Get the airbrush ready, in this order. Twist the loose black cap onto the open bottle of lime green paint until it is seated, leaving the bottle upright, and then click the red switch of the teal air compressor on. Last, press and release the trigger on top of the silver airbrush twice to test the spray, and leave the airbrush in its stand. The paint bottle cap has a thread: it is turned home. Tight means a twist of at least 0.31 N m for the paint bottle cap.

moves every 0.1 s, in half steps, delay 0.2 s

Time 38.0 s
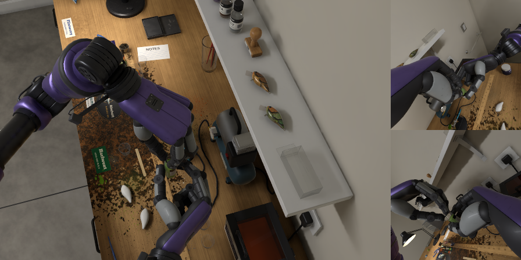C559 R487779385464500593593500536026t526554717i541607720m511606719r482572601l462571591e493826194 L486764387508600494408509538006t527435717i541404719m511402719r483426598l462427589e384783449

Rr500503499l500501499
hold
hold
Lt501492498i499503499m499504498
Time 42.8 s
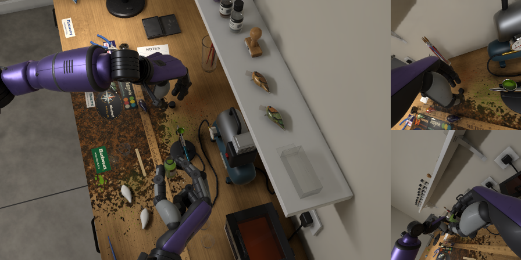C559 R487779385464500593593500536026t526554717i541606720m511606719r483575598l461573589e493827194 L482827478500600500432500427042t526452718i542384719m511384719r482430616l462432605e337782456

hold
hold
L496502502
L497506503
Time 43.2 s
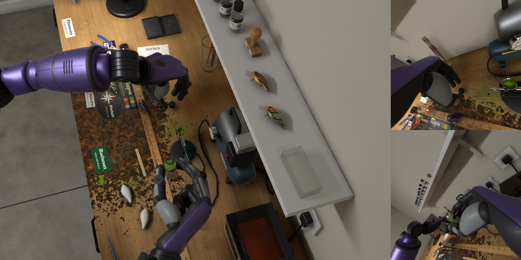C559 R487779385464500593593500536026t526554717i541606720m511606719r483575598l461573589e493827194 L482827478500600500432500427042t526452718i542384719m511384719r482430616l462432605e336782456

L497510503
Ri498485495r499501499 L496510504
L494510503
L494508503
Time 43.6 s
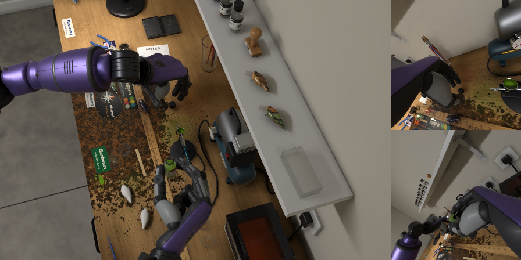C559 R487779385464500593593500536026t526554717i541606720m511606719r483575598l461573589e493827194 L483829478500600500432500427042t526452718i542384719m511384719r482430616l462432605e336783455

L496508502
L496510502
L497510500
L497508500
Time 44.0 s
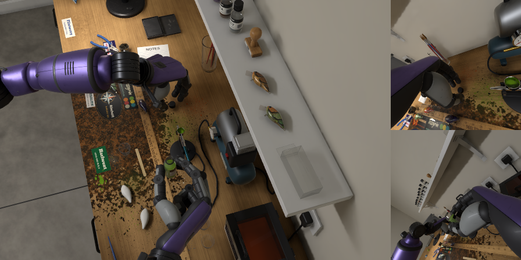C559 R487779385464500593593500536026t526554717i542606720m511606719r482575598l461573589e493826194 L482831479500600500432500427042t526452718i542384719m511384719r482430616l462432605e336783455

L494506500
L494506500
L494504500
L497506500
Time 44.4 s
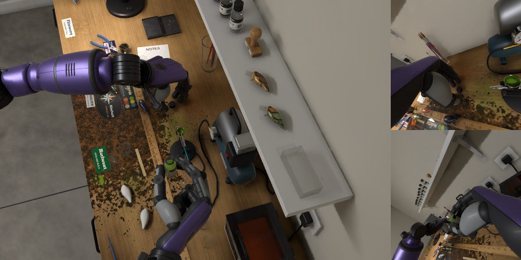C559 R487779385464500593593500536026t526554717i542606720m511606719r482575598l461573589e493826194 L482833479500600500432500427042t526452718i542384719m511384719r482430616l462432605e335783455

L497506500
L497506500
R499498499 L497498497
R499498499 L496498499
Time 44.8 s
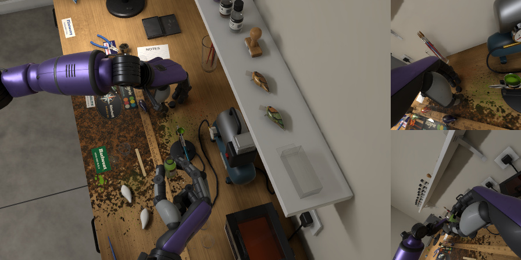C559 R487779385464500593593500536026t526554717i542606720m511606719r482575598l461573589e493827194 L483834479500600500432500427042t526452718i542384719m511384719r482430616l462432605e335783455

hold
hold
hold
hold
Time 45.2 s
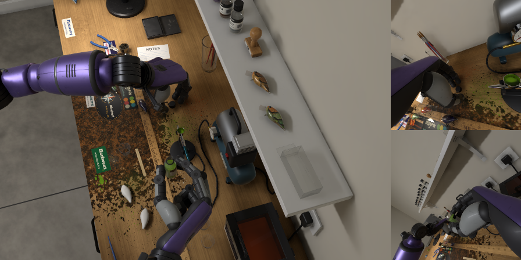C559 R488779384464500593593500536026t526554717i542606720m511606719r482575598l461573589e493826194 L483834479500600500432500427042t526452718i542384719m511384719r482430616l462432605e335783455

Lt500495500i500504500m500505500
L496498502
Lt500495500i500504500
Lt500496500i500504500m500505500
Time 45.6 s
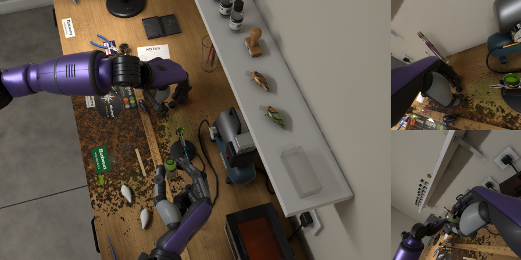C559 R488779384464500593593500536026t526554717i542606720m511606719r482575598l461573589e493826194 L483834479500600500432500427037t527450718i542386719m511387719r482430616l462432605e335783455

Lt500496500i500504500
Lt500496500i500504500m500505500
Lt499496500i500505500m500505500
Lt499496500i500504500m500505500
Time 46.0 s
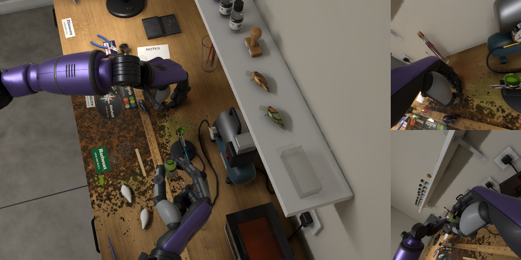C559 R488779384464500593593500536026t526554717i542606720m511606719r482575598l461573589e493826194 L483834479500600500432500427026t527445718i542391719m511392719r482430616l462432605e335783455

Lt500496500i500505500m500505500
Lt500495500i500505500m500505500
Lt500499500i500505500m500501500
Li500502500m500499500
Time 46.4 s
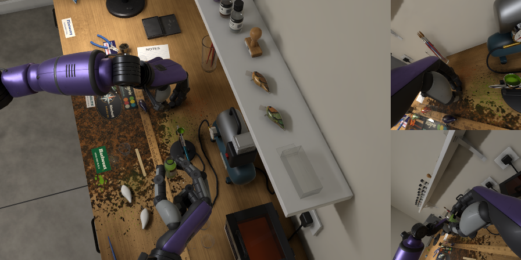C559 R488779384464500593593500536026t526554717i542606720m511606719r482575598l461573589e493826194 L483834479500600500432500427017t526441718i542397719m511398719r482430616l462432605e335783455

Lt501492498i499502499m500503498r500500498l501500498
Lt501486496i499504498m499507497r500500495l501499495
Lr500500495l502499495
Li499506498r500500495l502499496
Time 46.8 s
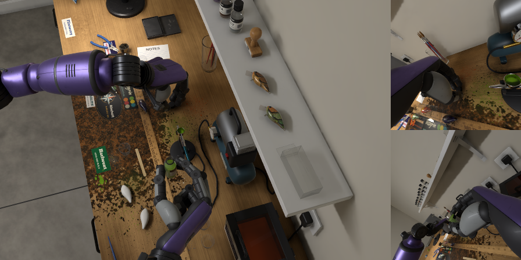C559 R488779384464500593593500536026t526554717i542606720m511606719r482575598l461573589e493826194 L483834479500600500432500427015t526440718i542398720m511399719r482430615l463432604e335783455

Lm500506498r500499495l501499496
Lr500499495l501499496
Lr500499495l500499496
Lr500499495l500499496
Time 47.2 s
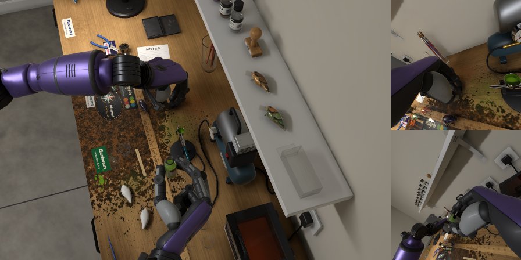C559 R488779384464500593593500536026t526554717i542606720m511606719r482575598l461573589e493826194 L483834479500600500432500427013t526438717i542398719m511399719r483430608l463430597e335783455

hold
L494498500r500499495l500499496
hold
Lr499498497l500499497
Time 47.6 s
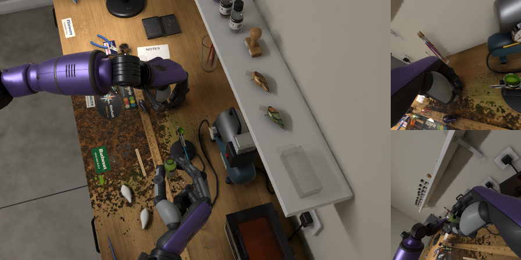C559 R488779384464500593593500536026t526554717i542606720m511606719r482575598l461573589e493826194 L483834479500600500432500427013t526438717i542399719m511399719r483429602l462429593e335783455

hold
Lr499497499l500499499
hold
Rt504531490m499488495 L494484500
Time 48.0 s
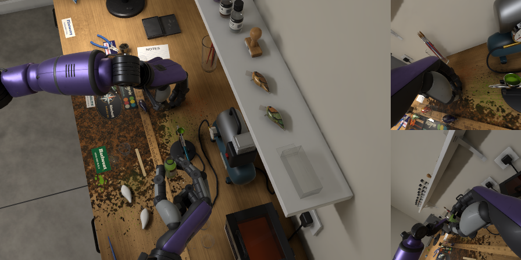C559 R488779384464500593593500536026t526554717i542606720m511606719r482575598l461573589e493826194 L482834479500600500432500427013t526438717i542399719m511399719r482427599l462427590e335783455

L494464500
L492438500t501488496i498507498m500507497r500499499
L489420498500498500500t501487496
L487410488500494500500t501486496
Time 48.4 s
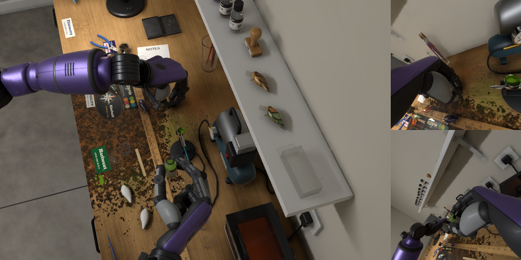C559 R488779385464500593593500536026t526554717i542607720m510606719r482575598l461573589e493826194 L482829479500600500432500427013t526438717i542399719m511399719r482426599l461427589e336782456

L489406471500490500500t501484496i499508498m499508497
L495412449499480501500t501484495i499508497
L499424429500472503500
L503442425500470503500i498508497
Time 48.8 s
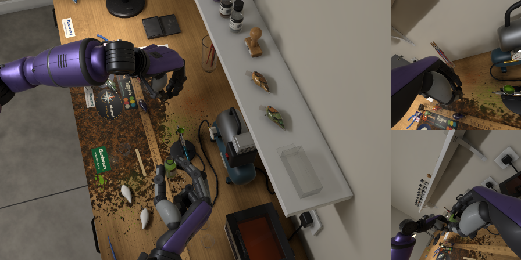C559 R488779385464500593593500536026t526554717i542607720m510606719r482575598l461573589e493827194 L480810475502600500436501423013t526438717i542399720m511400719r482425598l461427589e342781456

L504456436499476504500
L503462446497482506500e610512483
L503466452497484506500e589484491
L502470459497486506500e562458500
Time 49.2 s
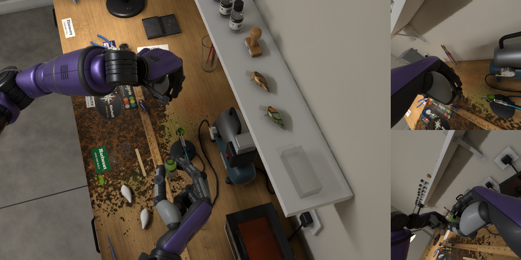C559 R488779384464500593593500536026t526554717i542607720m510606719r482575598l461573589e493827194 L481797459502600501456502410012t526438717i542399719m510400719r482425598l461427589e359784454

L501476469497490503500e540444504
L500478476496492502500e524444506
L498480479496492502500e523444505
L500480476497492500500e521444503
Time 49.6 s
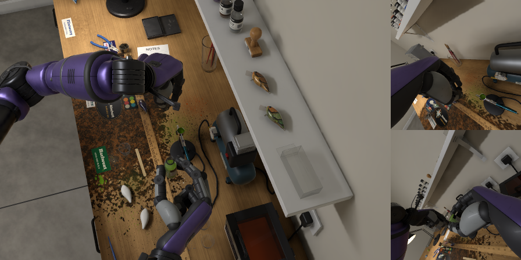C559 R488779384464500593593500536026t526554717i542607720m510606719r482575598l461573589e493826194 L482793453501600502464502407012t526438717i542399719m510400719r482425598l461427589e364772456

L499480475497492500500e520444502
L497480476497492500500e521444500
L497480476497492500500e527446497
L500480476497492500500e528448496
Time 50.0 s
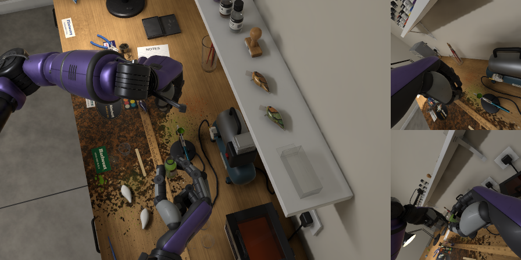C559 R488779384464500593593500536026t526554717i542607720m510606719r482575598l461573589e493826194 L482789448500600501471501404012t526438717i542399719m510400719r482425598l461427589e365759457

L502478474497492500500e529446494
Re503494497 L499478475497492500500e529444492
L499478475499492499500e532444489
L499480475499492499500e533446487
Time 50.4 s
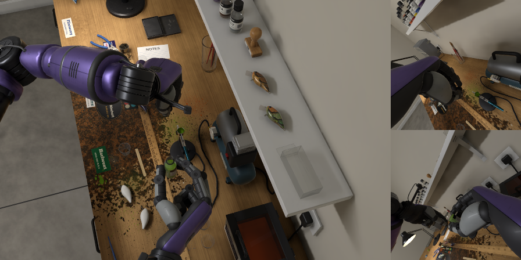C559 R488779384464500593593500536026t526554717i542607720m510606719r482575598l461573589e493826194 L483786443500600501477501403012t526438717i542399719m510400719r482425598l461427589e367746456

L500480476499492501500e536452487
L500478473499490501500e539446484
L501474466499488501500e543436480
L500468462499486501500e544428475
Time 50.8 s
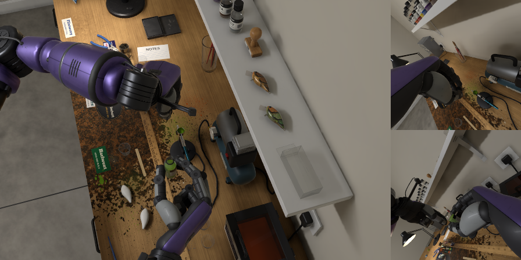C559 R488779384464500593593500536026t526554717i542607720m510606719r482575598l461573589e493826194 L483782438501600501484501401012t526438717i542399719m510400719r482425598l461427589e369735455

L500468462499486501500e545426471
L501468463499486501500e547424467
L501466455499484501500e552416458
L503456443499478501500e560402446
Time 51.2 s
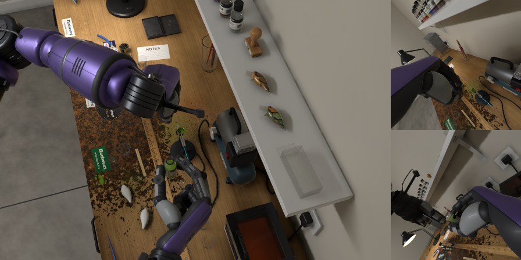C559 R488779384464500593593500536026t526554717i542607720m510606719r482575598l461573589e493826194 L483777430501600500496500400012t526438717i542399719m510400719r482425598l461427589e373719450

L504448433500476503500e566394433
L505440423500472503500e571386419
L504436415500468503500e575382403
L506430411499466501500e573384390
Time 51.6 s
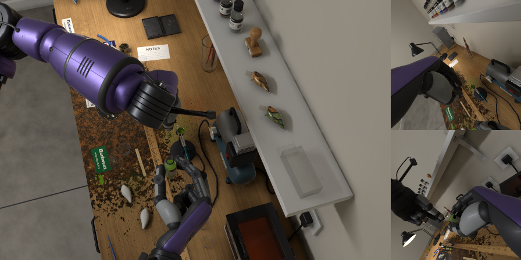C559 R488779384464500593593500536026t526554717i542607720m510606719r482575598l461573589e493827194 L484768418501600500513500401012t526438717i542399719m510400719r482425598l461427589e381697438

L505430408497468503500e570396385
L506434411497468503500e567408382
L506442416497470503500e562422384
L504470430497476503500e556448405
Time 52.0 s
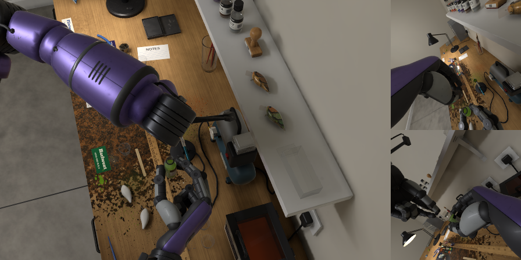C559 R488779384464500593593500536026t526554717i542607720m510606719r482575598l461573589e493827194 L485754399501600501539500408012t526438717i542399719m510400719r482425598l461427589e389672416

L503502449499484501500e555480439
L503530473497494500500e550508475
L501540493
L499528499
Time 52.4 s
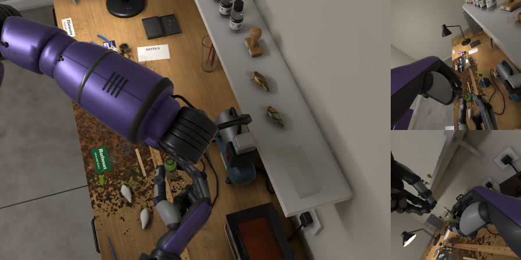C559 R488779384464500593593500536026t526554717i542607720m510606719r482575598l461573589e493826194 L486751386501600502555501417012t526438717i542399719m510400719r482425598l461427589e394663402

hold
L497498494
hold
hold
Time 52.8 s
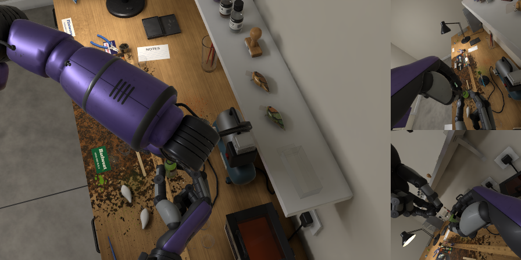C559 R488779384464500593593500536026t526554717i542607720m510606719r482575598l461573589e493826194 L487754386500600500554500416012t526438717i542399719m510400719r482425598l461427589e395664403

hold
hold
L498498496
hold
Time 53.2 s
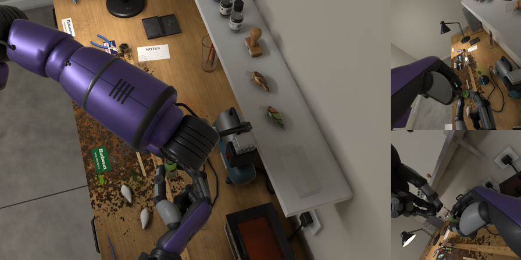C559 R488779384464500593593500536026t526554717i542607720m510606719r482575598l461573589e493826194 L487755386500600500554500416012t526438717i542399719m510400719r482425598l461427589e395664403

hold
L497498500
hold
L498502496503500503500
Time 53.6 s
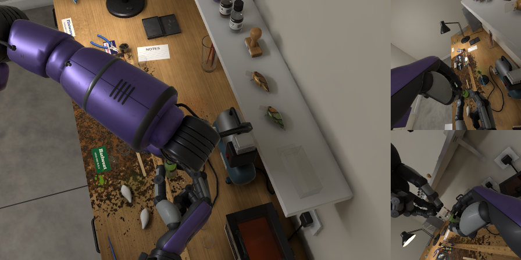C559 R488779384464500593593500536026t526554717i542607720m510606719r482575598l461573589e493826194 L487755386500600500554500416012t526438717i542399719m510400719r482425598l461427589e395664403

L502512489509500508500
L506518484513500512500
L508516485516500512500
L504512490515500508500e561510453
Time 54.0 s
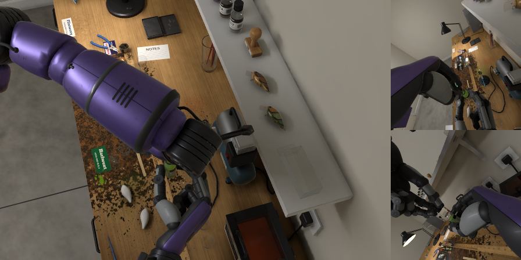C559 R487779385464500593593500536026t526554717i542607720m510606719r482575598l461573589e493827194 L487756385496600504554505416012t526438717i542399719m510400719r482425598l461427589e401664399

L498508496e542510471
Lt500485495m500508496
L492500503
L492500506497500497500
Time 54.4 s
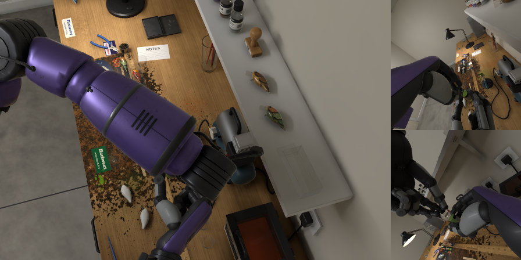C559 R488779384464500593593500536026t526554717i542607720m510606719r482575598l461573589e493826194 L488759384491599512554515417012t526438717i542399719m510400719r482425598l461427589e405664393

L492500509494500497500
L492498509491500495500
L490498508485500492500
L490498508484500491500
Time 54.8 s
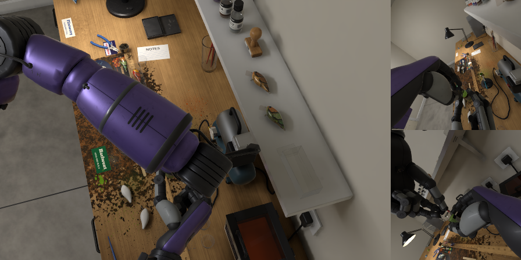C559 R488779384464500593593500536026t526554717i542607720m510606719r482575598l461573589e493826194 L487760385493599509554512417012t525439717i542400719m511400719r482425598l461427589e402664397

L493500505484500491500
L496500502488498492500
L499502499
L498500496
